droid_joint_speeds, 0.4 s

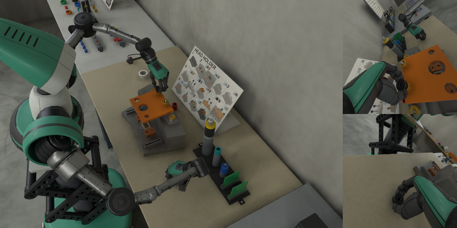R joints 53 44 -46 71 93 -103 -111, 464 -274 20, -1 1 -100, -64 77 1, 25, tips 16 27 124, 24 66 125, 7 67 125, -10 43 56, -22 42 51. L joints 118 58 -109 107 111 -50 -19, 499 133 223, 1 1 -100, -47 88 0, 26, tips 17 -27 124, 24 -67 125, 6 -67 125, -10 -40 62, -21 -39 55. Torso joints 242. Base. Camera 277 -881 1168, 18 65 -74, 96 -28 -1

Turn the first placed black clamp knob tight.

[0.00, 0.00, 0.00, 0.00, 0.00, 0.00, 0.00, 0.90, -0.003, 0.002, 0.000, 0.000, 0.000, 0.000, 0.000, 0.000, 0.000, 0.000, 0.000, 0.000, 0.000, 0.000, 0.000, -0.41, -0.57, 0.40, -0.98, 0.76, -1.22, -2.23, 0.88, -0.005, 0.013, 0.006, 0.001, -0.006, 0.002, 0.001, -0.010, 0.005, 0.001, -0.002, -0.010, -0.002, -0.002, -0.006, -0.001, 0.000, 0.000, 0.000]
